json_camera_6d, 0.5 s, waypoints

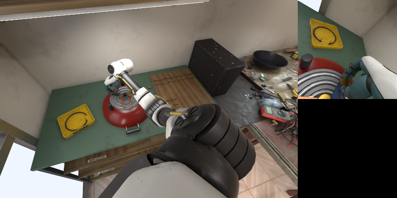R -231 -48 811, 1 63 78, -100 -6 6, 17, tips 15 30 124, 24 61 126, 6 62 125, -10 40 60, -21 39 54. Base. Head -51 51. Camera 732, 0 -63 -78
{"arm": {"position": [-0.231, -0.048, 0.811], "rotation": [-0.087, 0.776, -0.625, -0.996, -0.061, 0.062], "gripper": 0.017, "thumb": [0.015, 0.030, 0.124], "index": [0.024, 0.061, 0.126], "middle": [0.006, 0.062, 0.125], "ring": [-0.010, 0.040, 0.060], "little": [-0.021, 0.039, 0.054]}, "base": [0.000, 0.000, 0.000], "head": [-0.890, 0.888]}

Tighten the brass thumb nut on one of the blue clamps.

{"arm": {"position": [-0.231, -0.048, 0.811], "rotation": [-0.913, 0.319, -0.253, -0.407, -0.706, 0.579], "gripper": 0.002, "thumb": [0.016, 0.043, 0.120], "index": [0.023, 0.053, 0.123], "middle": [0.006, 0.056, 0.122], "ring": [-0.010, 0.041, 0.057], "little": [-0.021, 0.041, 0.052]}, "base": [0.000, 0.000, 0.000], "head": [-0.890, 0.888]}
